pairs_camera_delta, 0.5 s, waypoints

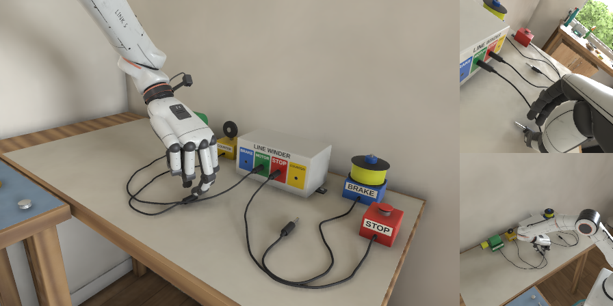R -81 67 726, -2 92 38, 73 27 -62, 20, tips 21 46 177, 34 87 178, 9 87 178, -14 57 94, -30 56 85. Base. Camera 384, 3 -92 -38

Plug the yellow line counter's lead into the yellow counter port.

position x=-1 y=+8 z=+3 rotation rx=-0.2 ry=-0.5 rz=+0.6 grip=-1 thumb thumb_x=+0 thumb_y=+0 thumb_z=+0 middle middle_x=+0 middle_y=+0 middle_z=+0 ring ring_x=+0 ring_y=+0 ring_z=+0 little little_x=+0 little_y=+0 little_z=+0 | base forward=+0 left=+0 turn_left=+0.0
